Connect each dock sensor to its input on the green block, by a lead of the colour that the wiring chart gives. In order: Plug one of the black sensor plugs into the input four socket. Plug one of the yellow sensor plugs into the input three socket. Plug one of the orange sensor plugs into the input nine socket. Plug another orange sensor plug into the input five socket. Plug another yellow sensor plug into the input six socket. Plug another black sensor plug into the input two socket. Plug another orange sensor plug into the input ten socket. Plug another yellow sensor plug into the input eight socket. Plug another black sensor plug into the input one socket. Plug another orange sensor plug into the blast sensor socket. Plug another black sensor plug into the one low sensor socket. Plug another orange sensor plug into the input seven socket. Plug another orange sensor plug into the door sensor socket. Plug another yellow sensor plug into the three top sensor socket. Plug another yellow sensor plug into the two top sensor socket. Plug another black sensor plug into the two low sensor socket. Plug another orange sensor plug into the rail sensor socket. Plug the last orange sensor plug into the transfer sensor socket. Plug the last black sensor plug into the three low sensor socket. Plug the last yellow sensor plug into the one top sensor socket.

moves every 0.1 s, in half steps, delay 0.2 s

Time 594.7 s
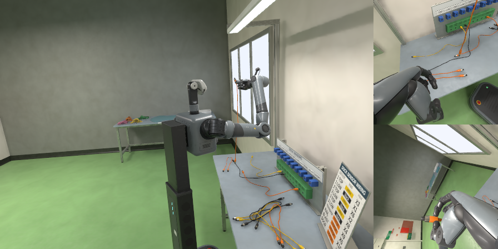C512 R589527691406488533525541588001t516533607i525556609m506545564r486543556e608596602 L541662757470590468406467496012t517474607i526434609m506456575r487459567e452618736

R516506556501516498500
R518506566503518499500t501506498
R521506574503520499500t501507497i499493496
R522508576503522499500t502509497i500492495
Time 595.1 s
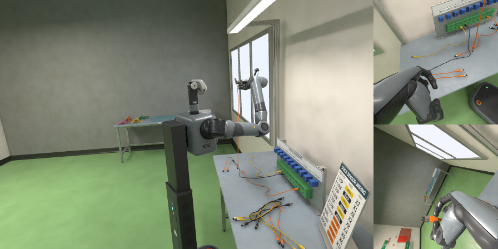C512 R592528702409489541533540585001t516533607i525556609m506545564r486543556e607595605 L541662757470590468406467496012t517474607i526434609m506456575r487459567e452618736

R522508576504524500500t502510496i499491494
R522508576504526500500t503511495i499490493
R522508576504526500500t503512495i499488493
R520506575506528501500
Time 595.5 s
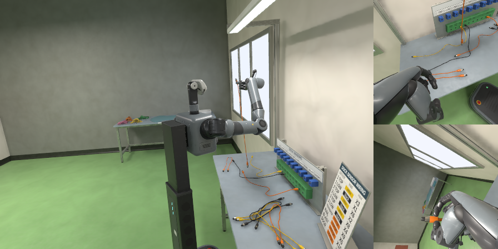C512 R597530718416488554546537580001t515533607i525556609m506545564r486543556e606592611 L541663757470590468406467496012t517474607i526434609m506456575r487459567e452618736

R522508576506528501500
R522508576508528502500
R520508575509526500500e485482528
R517506567508524497500e492468518
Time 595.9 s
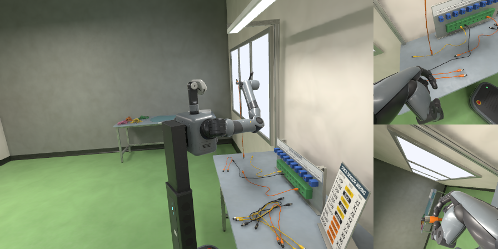C512 R602531736428486568561534571000t514534607i525555609m506545564r486543556e603590618 L541663757470590468406467496012t517474607i526434609m506456575r487459567e452618736

R517506559506520496500e491466515
R516504547506516496500e491466514
R511502538506512496500e491474515
R509502528505510498500e488484516
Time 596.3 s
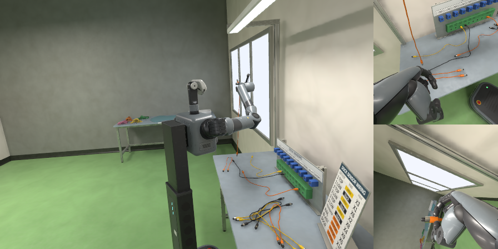C512 R607533751440484578573529562000t514534607i525555609m506545564r486543556e600584623 L541663758470590468406467496012t517474607i526434609m506456575r487459567e452618736

R507508514503508497500t504510495i499490493
R512530479503508497500t503506498i499493496
R514556441505512498500t503505498i499495496
R515568406506516501500i500494496e517628440
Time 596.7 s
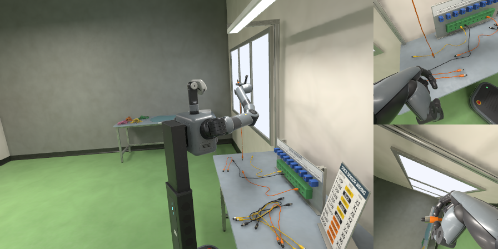C512 R609534757445482582578524558000t515533607i525555609m506545564r486543556e598580626 L541663758470590468406467496012t517474607i526434609m506456575r487459567e452618736

R511566386507518503500t503507497i500493495
R511554377506524505500t503508497i499491495
R507546375506528507500t503510496i499490494
R511542377504532511500t503511495i499489493e470598431
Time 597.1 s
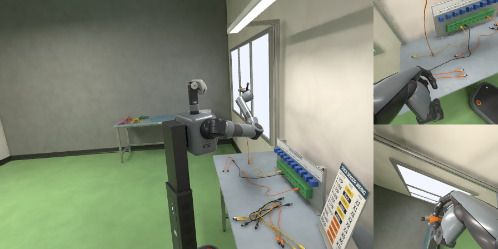C512 R612547740455479587584522549001t515533607i525556609m506545564r486543556e601605614 L541663757470590468406467496012t517474607i526434609m506456575r487459567e452618736

R518544376502536514500t503512494i499488492e467584434
R521550378499536517500e462574439
R521558382495536520500e446576455
R519566388493536521500t504512495e434574467
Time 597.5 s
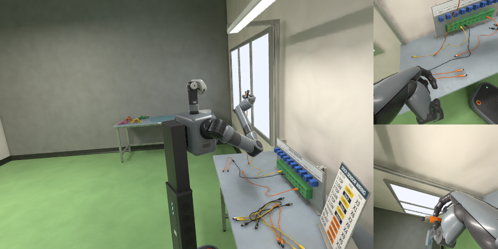C512 R615557714479474594592528528000t515533607i525556609m506545564r486543556e595627599 L541663758470590468406467496012t517474607i526434609m506456575r487459567e452618736

R515574397489536524500e422570477
R514580403487536527500e422562484
R514586407485534528500
R516594413482534529500
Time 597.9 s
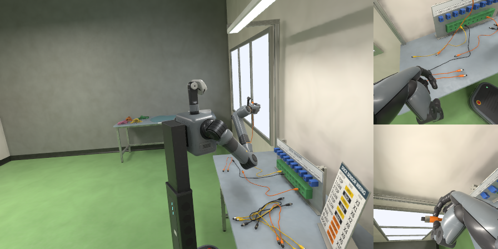C512 R620571689509478597590543501000t515533607i525556609m506545563r486543556e582643591 L541662757470590468406467496012t517474607i526434609m506456575r487459567e452618736

R518598418481532531500
R518600422480530533500e460520468
R518602427478530534500e466516469
R516604432478530534500e467514476
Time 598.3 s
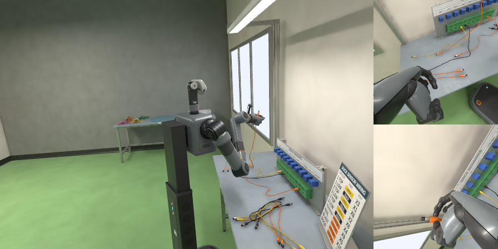C512 R625591669536494593576560474000t515533607i525556609m506545563r486543556e568651584 L541662757470590468406467496012t517474607i526434609m506456575r487459567e452618736

R516608437477528536500e465512481
R513612442477528536500e466510487
R509616447479526536500e467510489
R504618453478524538500e469510495
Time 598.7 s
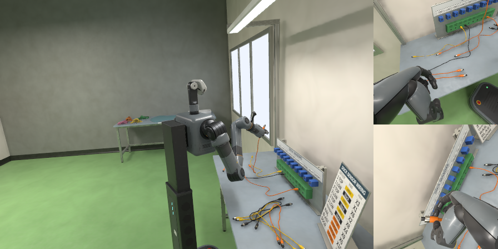C512 R629614654554519582551570450000t515533607i525556609m506545563r486543556e560655578 L541662757470590468406467496012t517474607i526434609m506456575r487459567e452618736

R499618460478522538500e473508501
R495620469480522539500e473506505
R492622474481520537500e478506510
R496624480481518537500e485504513
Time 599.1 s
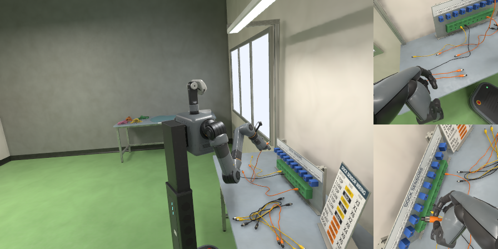C512 R630640643558547567521570432000t515533607i525556609m506545563r486543556e553657576 L541662757470590468406467496012t517474607i526434609m506456575r487459567e452618736

R503624484480518535500e497502521
R517622488480518535500e513496528
R532618493481516531500e531492534
R549604494484516526500e545488536
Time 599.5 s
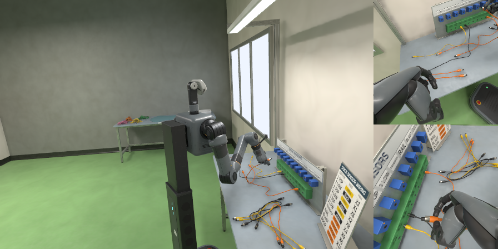C512 R629668638551570550492561421000t515533607i525556609m506545563r486543556e550658579 L541662757470590468406467496012t517474607i526434609m506456575r487459567e452618736

R560586495486512520500e556482537
R562558495490508513500e555480530
R554534497495506506500e552480515
R545518499e544482505
